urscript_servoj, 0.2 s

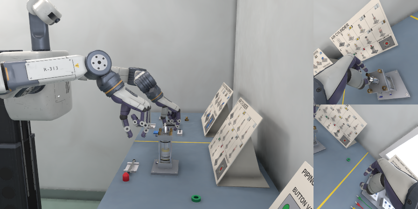R joints 129 83 -122 117 82 -61 26, 500 -371 272, -1 0 -100, 98 17 0, 12, tips 15 28 124, 16 66 126, 7 44 74, -10 40 66, -22 39 60. L joints 81 20 -86 99 45 -91 90, 584 20 174, 0 -1 -100, -98 -22 0, 9, tips 15 -30 125, 15 -63 125, 6 -43 74, -10 -40 66, -21 -40 59. Torso joints 709. Base. Camera 629 -1146 517, -9 98 -20, 100 9 -1
servoj([2.2586, 1.4452, -2.1235, 2.0381, 1.4338, -1.0643, 0.4601]) # right
rq_move(223) # right
set_thumb([0.015, 0.028, 0.124]) # right
set_index([0.016, 0.066, 0.126]) # right
set_middle([0.007, 0.044, 0.074]) # right
set_ring([-0.010, 0.040, 0.066]) # right
set_little([-0.022, 0.039, 0.060]) # right
servoj([1.4109, 0.3539, -1.4986, 1.7242, 0.7789, -1.5960, 1.5645]) # left
rq_move(232) # left
set_thumb([0.015, -0.030, 0.125]) # left
set_index([0.015, -0.063, 0.125]) # left
set_middle([0.006, -0.043, 0.074]) # left
set_ring([-0.010, -0.040, 0.066]) # left
set_little([-0.021, -0.040, 0.059]) # left
set_torso([0.709])
set_base([0.000, 0.000, 0.0000])

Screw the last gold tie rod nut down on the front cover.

set_index([0.015, 0.066, 0.126]) # right
set_middle([0.006, 0.043, 0.073]) # right
set_little([-0.021, 0.039, 0.060]) # right
servoj([1.4081, 0.3231, -1.4946, 1.6975, 0.7766, -1.6630, 1.6300]) # left
rq_move(254) # left
set_thumb([0.015, -0.035, 0.125]) # left
set_index([0.015, -0.058, 0.125]) # left
set_middle([0.006, -0.044, 0.075]) # left
set_base([0.000, 0.000, 0.0001])
